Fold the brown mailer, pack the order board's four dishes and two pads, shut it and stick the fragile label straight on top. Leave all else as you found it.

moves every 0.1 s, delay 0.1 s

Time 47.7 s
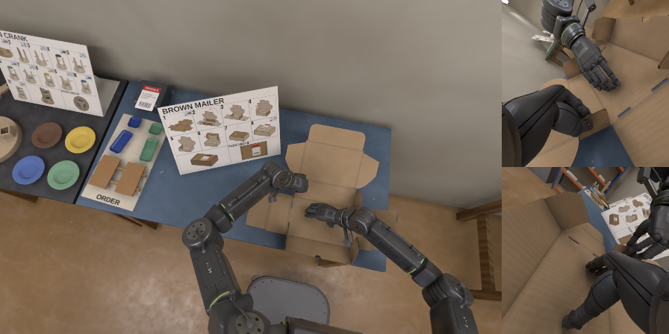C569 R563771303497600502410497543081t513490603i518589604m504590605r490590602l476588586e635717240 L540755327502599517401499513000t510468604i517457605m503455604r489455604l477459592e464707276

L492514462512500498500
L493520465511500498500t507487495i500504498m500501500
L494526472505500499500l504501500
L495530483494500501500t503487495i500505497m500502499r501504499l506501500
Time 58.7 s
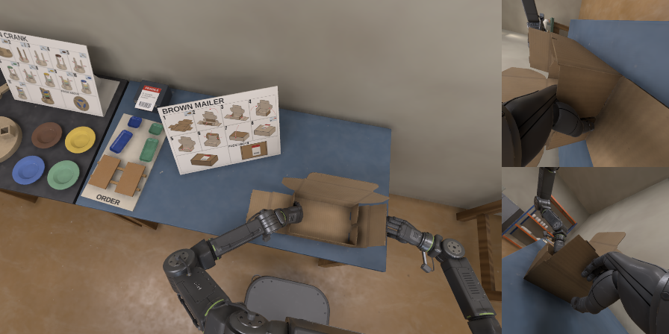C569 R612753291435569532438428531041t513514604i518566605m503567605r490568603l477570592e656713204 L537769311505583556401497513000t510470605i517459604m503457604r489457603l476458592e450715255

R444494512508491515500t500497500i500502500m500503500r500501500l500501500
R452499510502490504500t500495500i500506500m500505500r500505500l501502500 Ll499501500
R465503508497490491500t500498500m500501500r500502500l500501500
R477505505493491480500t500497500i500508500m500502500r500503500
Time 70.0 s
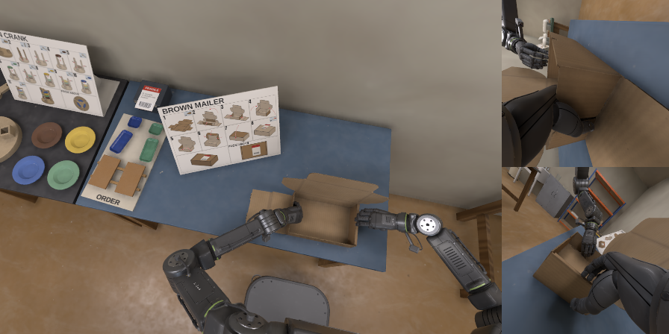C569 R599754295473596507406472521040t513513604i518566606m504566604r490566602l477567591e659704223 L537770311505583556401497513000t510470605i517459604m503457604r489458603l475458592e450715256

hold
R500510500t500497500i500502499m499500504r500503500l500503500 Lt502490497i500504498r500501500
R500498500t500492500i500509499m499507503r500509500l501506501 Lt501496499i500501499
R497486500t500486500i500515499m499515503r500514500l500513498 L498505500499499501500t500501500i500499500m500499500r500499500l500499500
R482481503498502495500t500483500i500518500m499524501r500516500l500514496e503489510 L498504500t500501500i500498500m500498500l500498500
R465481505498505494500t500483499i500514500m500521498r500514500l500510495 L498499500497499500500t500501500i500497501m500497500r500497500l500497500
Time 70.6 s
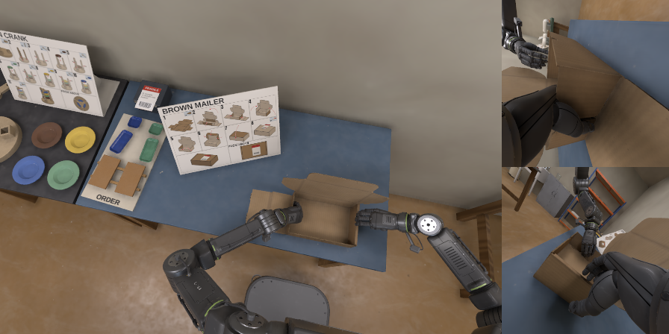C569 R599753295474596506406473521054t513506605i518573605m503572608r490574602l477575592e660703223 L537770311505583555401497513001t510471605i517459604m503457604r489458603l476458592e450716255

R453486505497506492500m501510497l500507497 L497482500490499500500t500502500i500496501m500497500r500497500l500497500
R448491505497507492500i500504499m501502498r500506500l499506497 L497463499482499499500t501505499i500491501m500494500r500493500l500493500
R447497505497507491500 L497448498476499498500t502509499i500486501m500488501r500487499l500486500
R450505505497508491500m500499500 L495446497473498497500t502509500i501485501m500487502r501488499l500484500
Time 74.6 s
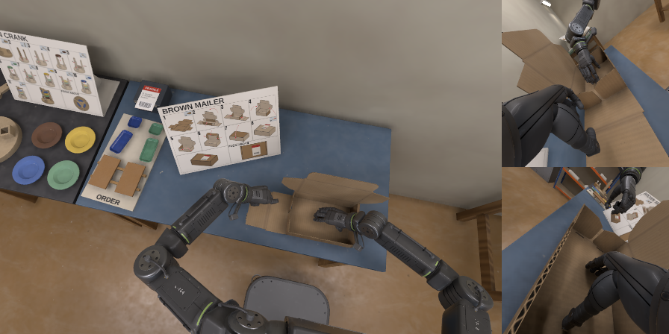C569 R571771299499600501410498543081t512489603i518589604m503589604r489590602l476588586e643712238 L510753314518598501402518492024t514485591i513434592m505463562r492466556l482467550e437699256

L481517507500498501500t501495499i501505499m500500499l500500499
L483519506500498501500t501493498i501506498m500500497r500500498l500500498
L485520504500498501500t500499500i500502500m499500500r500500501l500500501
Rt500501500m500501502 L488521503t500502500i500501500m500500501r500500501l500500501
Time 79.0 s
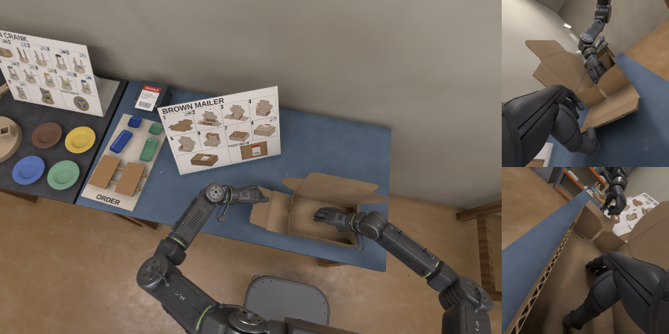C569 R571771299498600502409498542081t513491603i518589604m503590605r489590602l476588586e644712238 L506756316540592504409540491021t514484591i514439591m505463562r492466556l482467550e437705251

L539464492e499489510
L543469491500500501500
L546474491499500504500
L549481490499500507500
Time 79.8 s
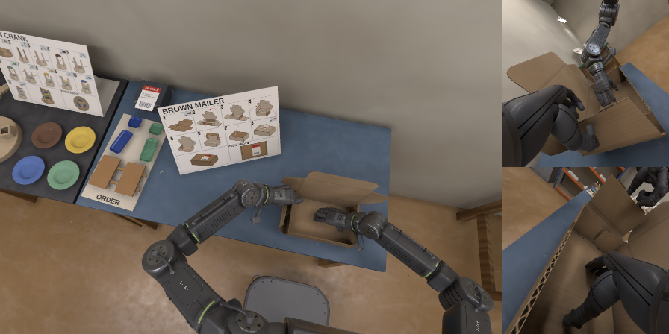C569 R571771299498600501409498542081t513491603i518589604m503590605r489590602l476588586e643712238 L533739310531595503405531490017t514480590i514439591m505463562r492466556l482467550e442702261

L484500503501500497500
L457503508501500491500
Rm499501501 L445508511501500489500t500501500
L442516512501500490500
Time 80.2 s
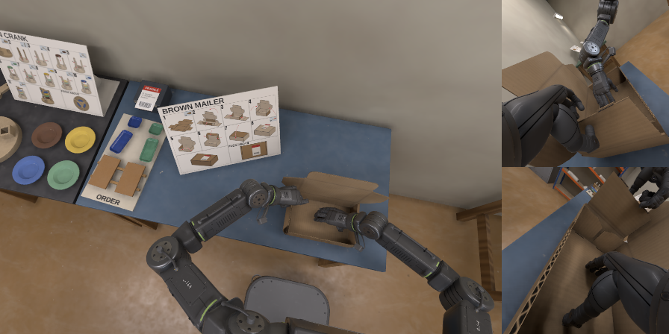C569 R571771299498600502410497543081t514492603i518589604m504590605r489590602l476588586e644712238 L533739310530595503405530491018t514481590i514439591m505463562r492466556l482467550e442701261

Rm499501501 L445519512501499491500
L450513511
L453503510501500495500
L449498507501500494500
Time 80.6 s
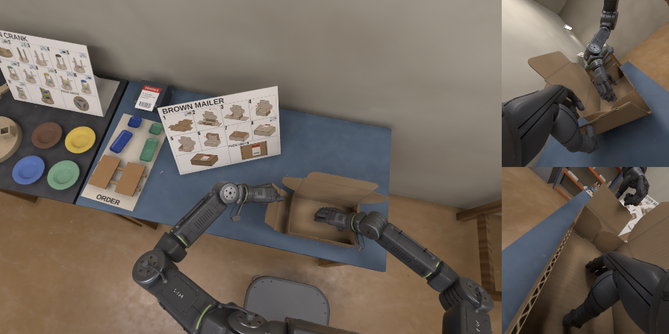C569 R571771299498600502410497543081t513492603i518589604m504590605r489590602l476588586e644712238 L516744314540592504409540491019t514482590i514439591m505463562r492466556l482467550e436700253

L443498503501499492500e484487482
L441505501501496489500
L445510500501495487500
Rt499502500 L461511500501496489500
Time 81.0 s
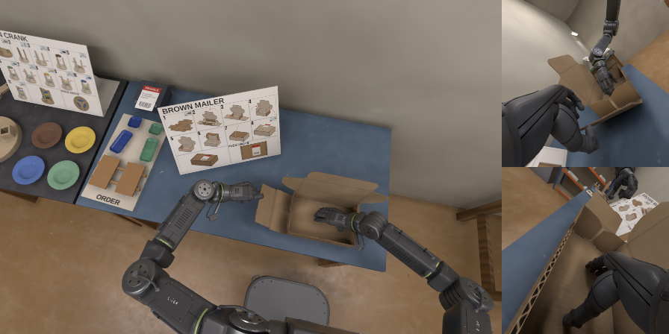C569 R571771299498600502410497543081t513492603i518589604m504590605r489590602l476588586e644712238 L498743315548588506413548490019t514482590i514439591m505463562r492466556l482467550e431697247

L479507500
hold
Rt500503501
hold
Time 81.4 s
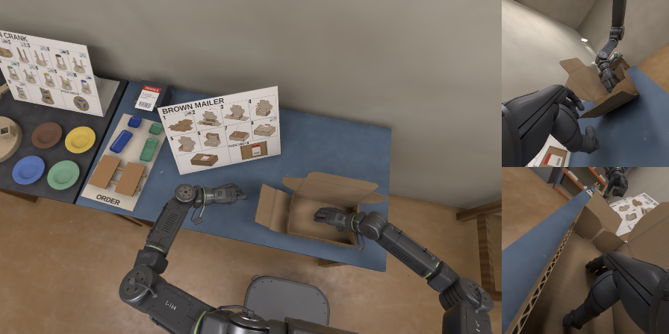C569 R571771299498600502410497543081t513492603i518589604m503590605r489590602l476588586e644712238 L489746315556583509418556488019t514482590i514439591m505463562r492466556l482467550e430698244

Rm499501501
Rm499501500
Rt500502500
L501501502
hold
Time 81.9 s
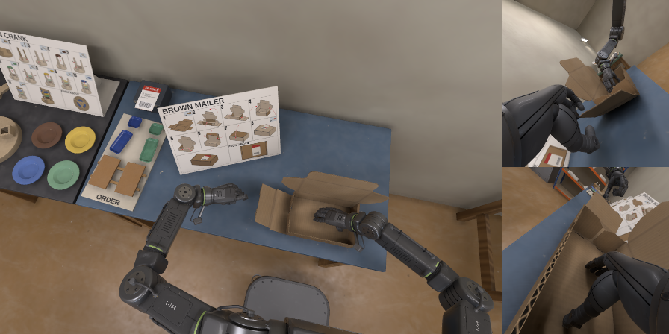C569 R571771299498600501410498543081t513491603i518589604m503590605r489590602l476588586e643712238 L489746315556583509418556488019t514482590i514439591m505463562r492466556l482467550e430698244

hold
Rm499501502
hold
hold
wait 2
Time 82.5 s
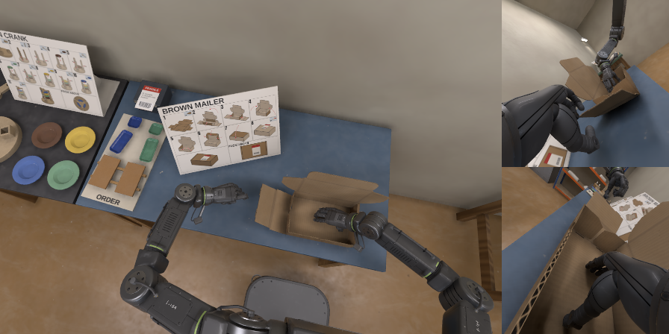C569 R571771299498600502409498542081t513491603i518589604m503590605r489590602l476588586e644712238 L489746315555583509418556488019t514482590i514439591m505463562r492466556l482467550e431699244

hold
hold
hold
hold
hold
hold
Rm499501502
hold
hold
hold
hold
hold
Rm500500501
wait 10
Rm499500502
hold
hold
hold
hold
Rm499500501
hold
hold
hold
Lt500501501i500499502
Lt500505507i500494509m500499508r500501504
Lt501513513i501483513m499489528r500499520l501503510
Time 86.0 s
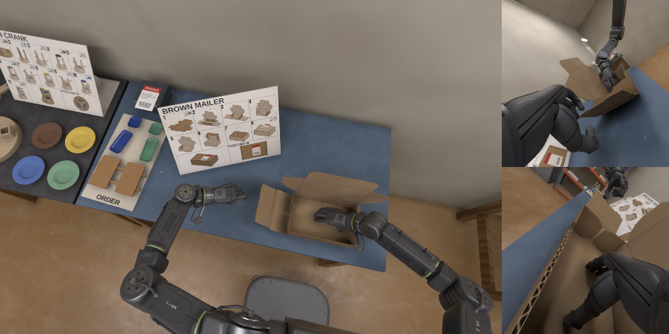C569 R571771299498600502410497542081t513491603i518589604m503590605r489590602l476588586e644712238 L489746315555583509418556488020t514483591i514438592m505463563r492466556l482467550e431699244

Lt499523512i502477510m498463540r498478542l499492531
Lt500522506i504482504m499452532r497448541l494466539
Lt499514501i503492501m499458515r497450525l492447525
Lt499506499m500482502r500468505
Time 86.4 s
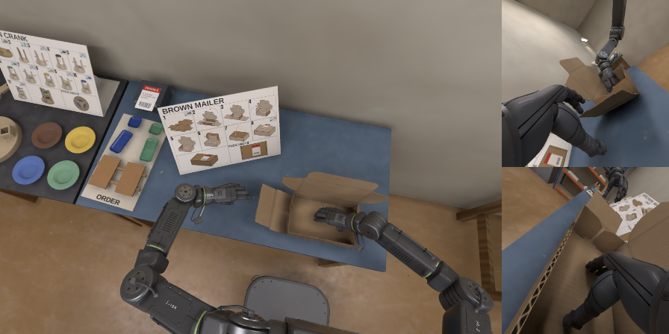C569 R571771299498600502410497542081t513491603i518589604m503590605r489590602l476588586e644712238 L489746315555583509418556488074t514506604i516413604m503425605r489435603l479450589e431699244

Lt499503500i501498500m500492500r501488498l499477496
Lm500496499r501492498l501490496
Ll501494497
hold
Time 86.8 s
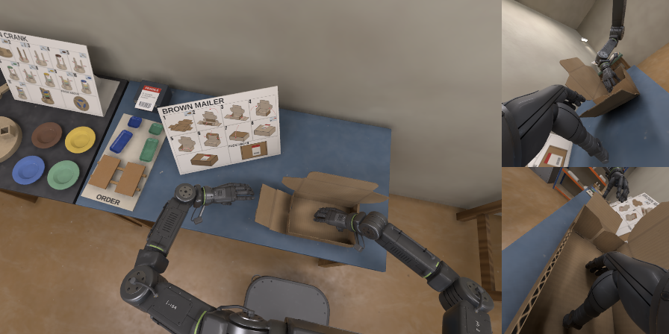C569 R571771299498600502410497542081t513491603i518589604m503590605r489590602l476588586e644712238 L489746315555583509418556488081t513511603i518412605m503411605r489412602l476414587e431699244

Lr500499500
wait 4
L504506500500500499500t500495502i500504501m500505501r500504500l500503502
L508512499500500498500t500489502i500510501m500510501r500510500l500507504
L511516498500500496500t500488501i500511500m500512500r500512500l501509505
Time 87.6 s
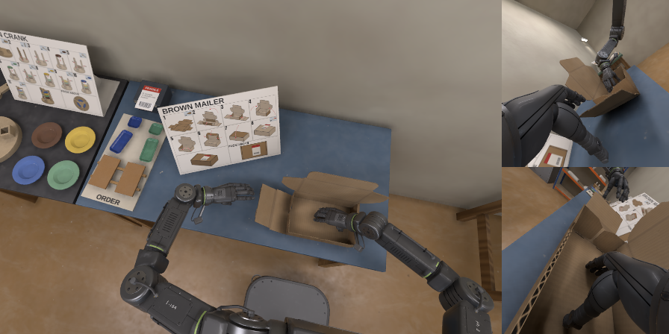C569 R571771299498600502410497542081t513491603i518589604m503590605r489590602l476588586e644712238 L489746315556583509418556488081t513509603i518413605m503411605r490411602l476412586e431699244

L512518497501500496500t500490500m500511500r500512500l501510504
L512518497501500496500t500492499i500507499m500511499r500512500l500510503
L512519497501500496500t500497500i500504500m500505500r500505500l500508501
L512519497500499496500t500496500i500505500m500505500r500505500
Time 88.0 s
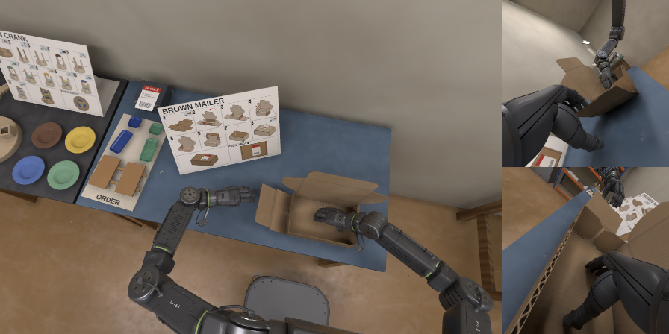C569 R571771299498600502410497542081t513491603i518589604m503590605r489590602l476588586e644712238 L493752315559580509421560488057t513495605i518425605m503425605r490426602l477425591e434704244

L515517496500500496500t500495500i500502500m500501500r500504500l500504500
L527510494500502498500t501481498i500508500m500504500e508510502
L541501492500504499500t500498500i500503500r500502500l500501500e507507504
Rm500499501 L548493491501505495500t500496500i500505500m500504500l500499500e510510504
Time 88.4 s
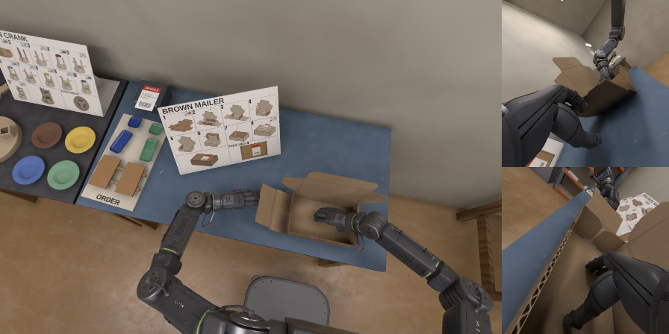C569 R571771299498600502410497542081t513491603i518589604m503590605r489590602l476588586e644712238 L498757313562578509423563488044t513487605i518431605m503430605r490432602l477431592e438709244

L549489490501506489500t499508500i500497500m500499500r500499500l500498500e516516503
L547487490501506484500m500499500e521521502
L547488490501506482500t500504500i500497500e526524503
L552491490501508481500t500504500i500497500m500497500r500497500l500498500e533527506
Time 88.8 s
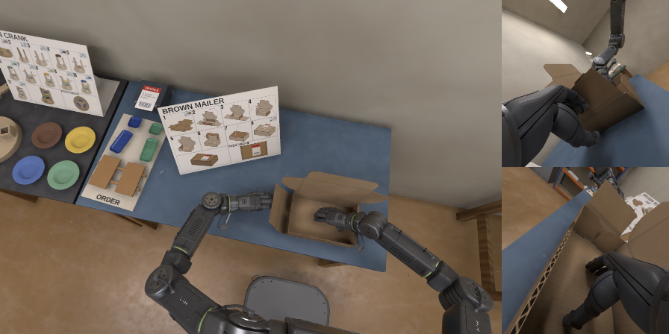C569 R571771299498600501410498543081t513491603i518589604m504590605r489590602l476588586e644712238 L514754310570571506429570494044t513488604i518432605m503432605r490432602l477429592e442714245

L555495490501510483500e537526510
Rt499503500 L547499492500510495500t500503500i500495500m500497500r500497500l500498500
Rm499499502 L534503494500510510500l500498500
L522506496501509521500t500502500i500494500r500498500l501500500
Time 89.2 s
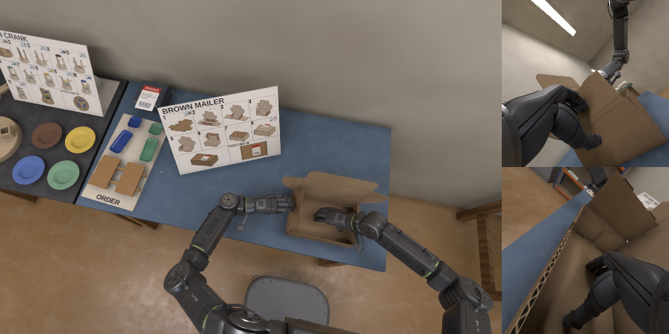C569 R571771299498600501410498543081t513491603i518589604m504590605r489590602l476588586e644712238 L531751307581558499442581501049t513492604i517431605m503429605r490429602l476427592e452721248

L516508498503508526500t500501500r500499500l500499500
Rt499502501 L512509499503506528500
L511510499504505529500t500499500i500502500r500501500l500500501
L509512499504505530500i500503500
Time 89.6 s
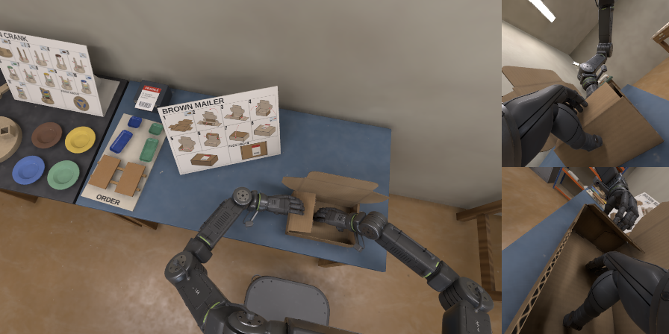C569 R571771299498600501410498543081t513491602i518589604m503590605r489590602l476588586e644712238 L537754306564577493424564508054t512493604i517426605m503428605r490427602l477426592e452717255

L509515499505504529500t500497500r500503500l500503500
Rm500500502 L507518500505502527500t500496500r500505500l500505500e505483524
L505519500504501525500t500492500i500503500m500502500r500504500
L502516501504500521500t500492500i500504500m500503500r500503500
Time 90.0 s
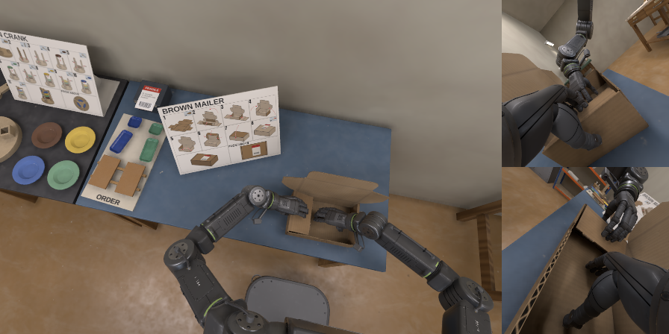C569 R571771299498600501410498543081t513492603i518589604m503590605r489590602l476588586e644712238 L539759305536593494408536515051t513491604i517428605m503427605r490430602l477429592e452711263

L500514501503500518500i500504500m500504500r500501500l500502500
L500512501503500514500t501494499i500504500m500504500r500501500l500503500
L499510501502500511500t501494499i500505500m500504500r500502500l500503500
L498507501501500506500i500505500m500504500l500503500
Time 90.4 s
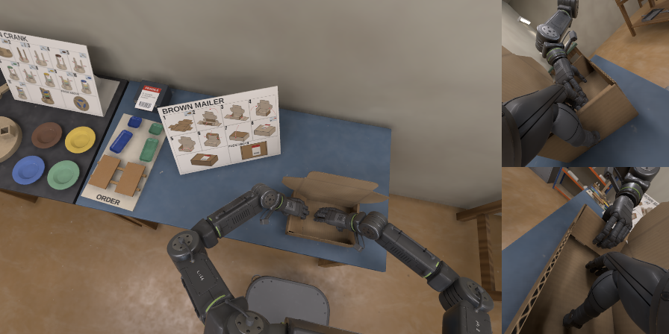C569 R571771299498600502410497543081t513492603i518589604m503590605r489590602l476588586e644712238 L539764306515599498402515516042t513486604i517431605m503431605r490432602l477433592e454708268

L497505501500500501500t500493500i500505500m500504500r500501500l500503500
L496504501t500492499i500505499m500504499r500501500l500503500
Rt500502500 L495503501499500497500t500490498i500506499m500505499r500501500l500503500
L495502501t501490498i500507499m500505499l500503500
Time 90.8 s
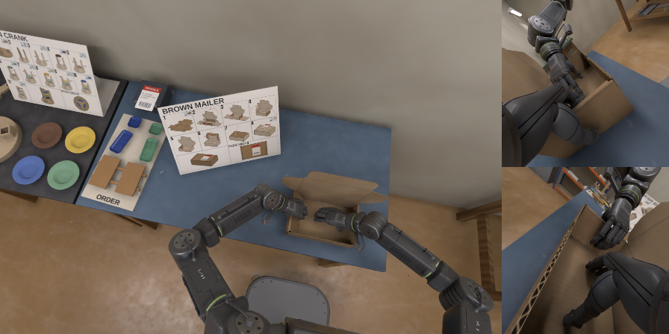C569 R571771299498600502410497543081t513492603i518589604m504590605r489590602l476588586e644712238 L538766306511599498402511516034t513482604i517435605m503434605r490434602l476436592e455708268

L496502501t501490498i500507499m500505499r500502500
Rm499499502 L496501501500500501500t501490498i500508499m500505499l500502500
L497501501501500502500t501490498i500508499m500505500r500502500l500502500
L497501501501500504500t501489498i500508499m500505500r500502500l500502500
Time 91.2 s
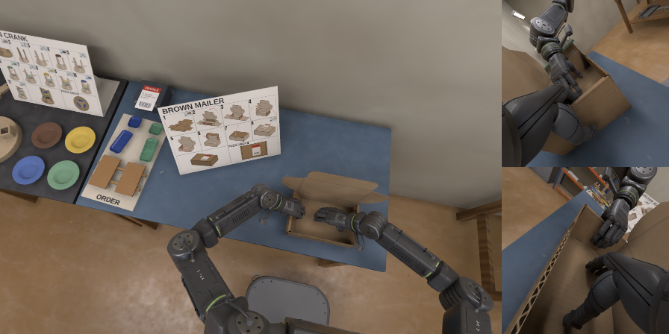C569 R571771299498600502410497543081t513492603i518589604m504590605r489590602l476588586e644712238 L536766306512599498402512516024t513476603i517440605m503439604r490435602l476439592e454708268

Rm499499501 L497501501501500504500t501489497i500510498m500506499r500502500l501502500
L496501501499500498500t501487496i500511497m500508498r500502500l501503500
L496501501498500490500t501486496i500513497m501509498r500503500l501502500
L495501501497500484500t501486495
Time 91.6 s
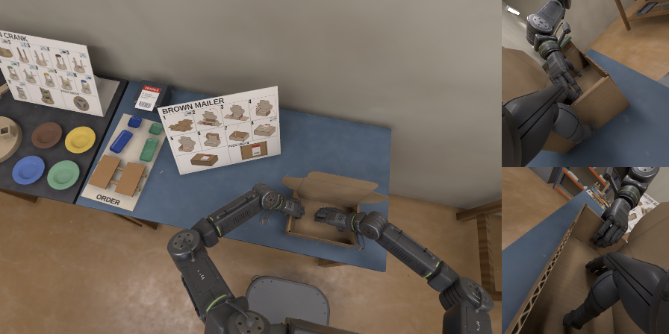C569 R571771299498600501410497543081t513492603i518589604m503590605r489590602l476588586e644712238 L536766306509600499402510516021t513474603i518440605m503439605r490438602l477441592e454708268

L495501501497500482500t501484495i499513497m500509498r500503500
L496501500498500487500t501483494i499514496m500510497r500503499l500502499
L497500500499499492500t502482494i499515496r500504499
Rt499502500 Lt502481493i500516495m501511496
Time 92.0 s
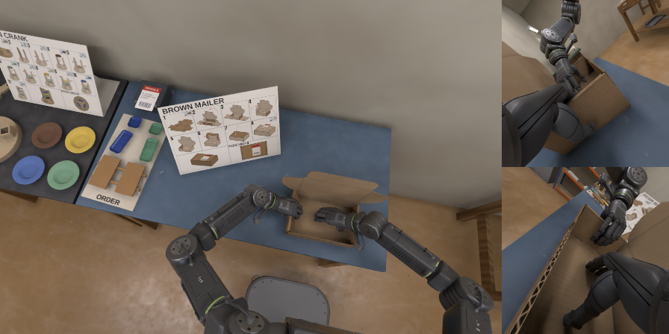C569 R571771299498600501410498542081t513492603i518589604m504590605r489590602l476588586e644712238 L535766306526597495405526516020t513473603i517441605m503440606r490439602l477440592e453710264

Rm498498501
Rm498498502 Lt502479492i500516495m500510496l500503500
Lt503478491r500503500l500503500
L500500500
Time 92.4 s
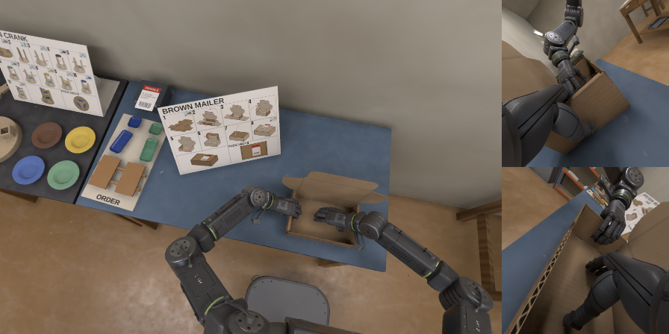C569 R571771299498600501409498542081t513492602i518589604m503590605r489590602l476588586e644712238 L535766306528596496405529515015t513471603i518445604m504444605r490442602l477441591e452711263

Rm499498502 Lt503476489i499515495m500509497r500503500l500503500
hold
Lt503474488i499515495m501509497r500503499l500503500
Lt504473487i499516494r500504499l500504500
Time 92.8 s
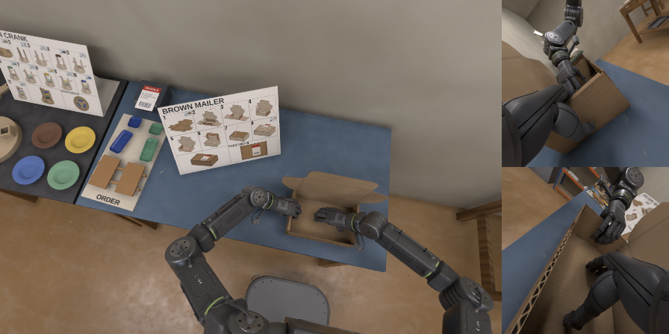C569 R571771299498600501409497542081t513492602i518589604m503590605r489590602l476588586e644712238 L535766306528596496405529515012t513471603i518446605m503445605r490444602l477442592e452711264

hold
Lt504471485m500509496
Rm499497502
Lt504470483i499516493l500504499
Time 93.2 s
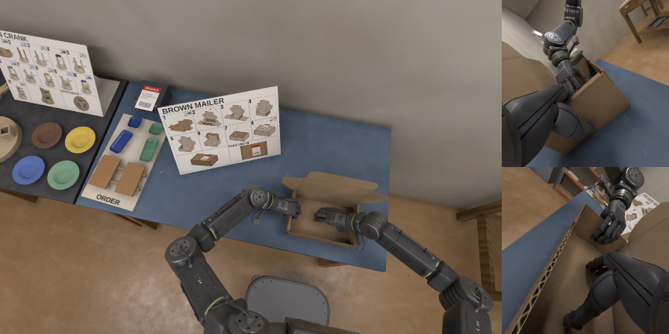C569 R571771299498600501409497542081t513492602i518589604m503590605r489590602l476588586e644712238 L535766306528596496405528516011t513471603i518448604m504447604r489445601l476444592e452711264

Lt504469483r501503499
hold
hold
hold
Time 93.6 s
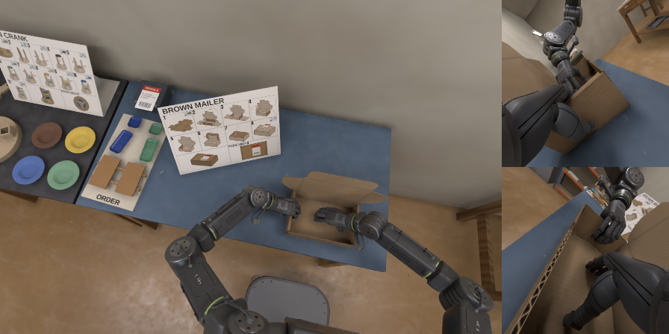C569 R571771299498600502409497542081t513492602i518589604m503590605r489590602l476588586e644712238 L535766306528596496405528516010t513470603i518449604m503447604r490446601l476444591e452711264

hold
hold
hold
Rt500502501
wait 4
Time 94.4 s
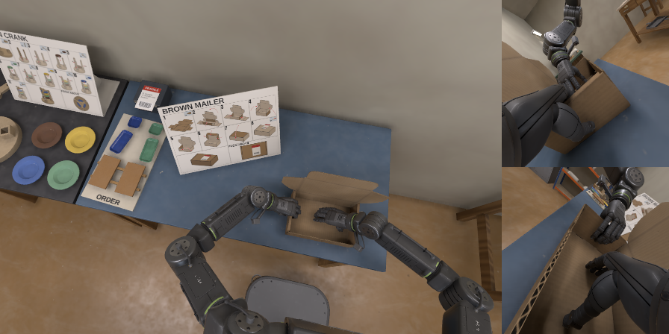C569 R571771299498600502409497542081t513491603i518589604m503589605r489590602l476588586e644712238 L535766306528596496405528516009t513470603i518449604m503448604r490446601l476445591e452711264

hold
Rt500502500
Rm500498502 Ll501503500
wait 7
Rm499498501
hold
hold
hold
hold
hold
hold
Rm499497502
hold
hold
hold
hold
Rm499497503
hold
hold
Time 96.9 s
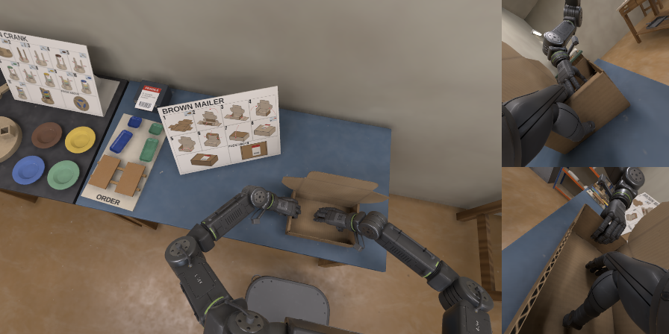C569 R571771299498600501409498542081t513492603i518589604m503590605r489590602l476588586e643712238 L535766306528596496405528516009t513470603i518449604m503448604r490446601l477444591e452711264

hold
hold
hold
hold
hold
Rm499498501
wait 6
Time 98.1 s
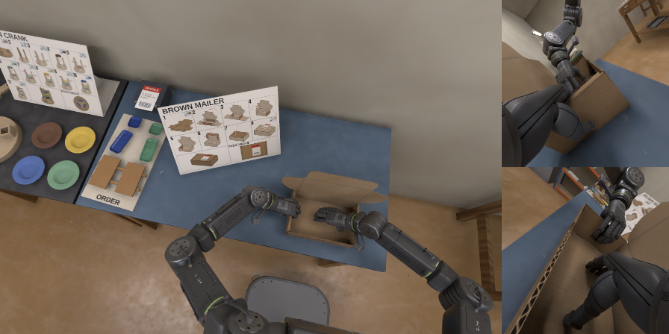C569 R571771299498600501409498542081t513492603i518589604m503590605r489590602l476588586e644712238 L535766306528596496405528516008t513470603i518450604m503449604r490447601l476445592e452711264

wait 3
Ll500504500
hold
hold
Ll501504499
hold
Rm499498502
Lr500502500l501503500
Li499513494
hold
L500501500499499499500t504472485i500512495m500506497r500502499
L501504500499499501500t503478490i500509497m500504498
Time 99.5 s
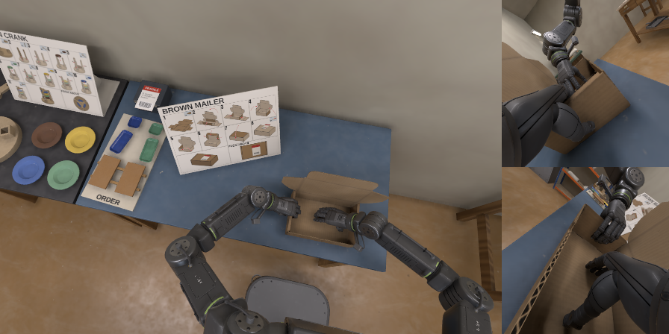C569 R571771299498600501409498542081t513492603i518589604m503590605r489590602l476588586e644712238 L535766306528596496405528516008t513470603i517450604m503449604r490447601l477445591e452711264

L502507500500499504500t502482493i500506498m501503499r500501500l501503500
L502510500500499506500t502484494i499505498m501502499r499500500
L502513500501499507500t501486495i500504498m500501499l500502500
L502513500500499506500t501488496i500504499
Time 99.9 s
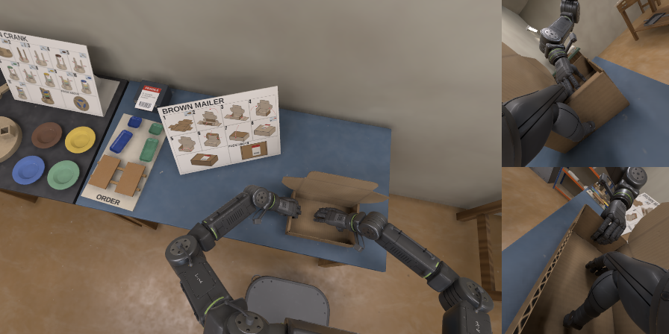C569 R571771299498600502409498542081t512492603i518589604m503590605r489590602l476588586e643712238 L535767307523597497404523516009t513470603i517449604m504448604r490447601l477446592e453710265

Rm501497502 Lt502486495m500501500r500501500l500501500
Rt501502500 Lt502486495
Lt502487495i500504499
Rt501502500
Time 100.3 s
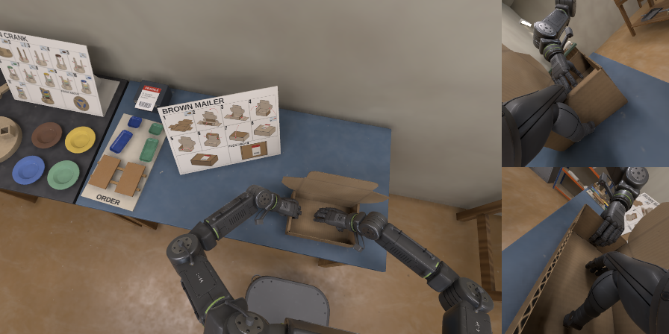C569 R571771299498600502410497543081t512492602i518589604m503590605r489590602l476588586e643712238 L535768307518598498403518516010t513470603i517449604m504447604r489447601l477445592e453710266

Lt502488496
hold
Rt502502501
hold
Li500503499m500501500
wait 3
Lt503478490i499509496m500504498r501502500l501501500
Lt505468482i499515493m500507496r501503499l501502500
Lr501504499
Lt505467481i500516494m500508497r500504499
hold
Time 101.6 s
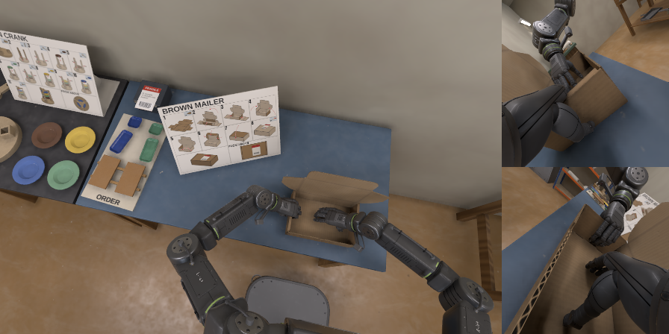C569 R571771299498600502410497543081t513492603i518589604m503590605r489590602l476588586e643712238 L535769307518598498403518516008t513470602i517450603m504449603r490448601l477446592e453710266

Rm501497502
Lm500505498
Li499513494l500502500
hold
hold
Ll501502499
Lr500503499l501503499
Ll501502500
Ll500501500
hold
Rm500497502
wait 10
